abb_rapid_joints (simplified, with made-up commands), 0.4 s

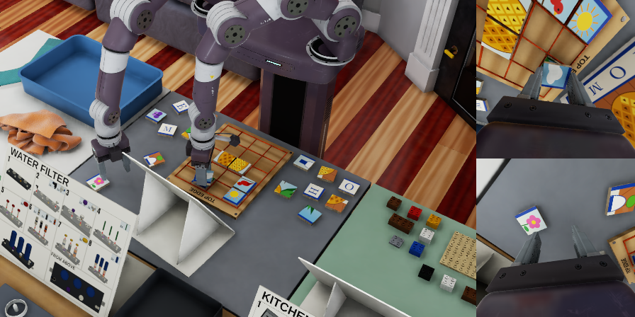R joints 7 68 30 62 1 21 -71, 485 -242 53, -1 0 -100, -89 45 1, 62. L joints -36 58 38 76 -3 8 -27, 352 -21 56, 0 1 -100, 92 40 0, 50. Torso joints 810. Base. Camera 1396 747 1389, -61 -38 -70, -55 83 3
T_ROB_R: MoveAbsJ [7.1,67.6,29.7,62.2,0.6,20.7,-70.8], v10, fine, tool0;
T_ROB_R: g_MoveTo 62.0;
T_ROB_L: MoveAbsJ [-36.1,58.4,37.9,76.1,-3.3,8.0,-26.9], v10, fine, tool0;
T_ROB_L: g_MoveTo 50.0;
Set_torso [809.6];
Set_base [0.0,0.0,0.0];

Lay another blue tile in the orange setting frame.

T_ROB_R: MoveAbsJ [11.6,74.2,24.0,54.3,-0.8,27.5,-86.3], v150, fine, tool0;
T_ROB_L: MoveAbsJ [-43.7,62.5,33.9,70.4,-0.4,13.3,-45.5], v200, fine, tool0;
T_ROB_L: g_MoveTo 46.1;
Set_base [-0.1,0.0,0.0];
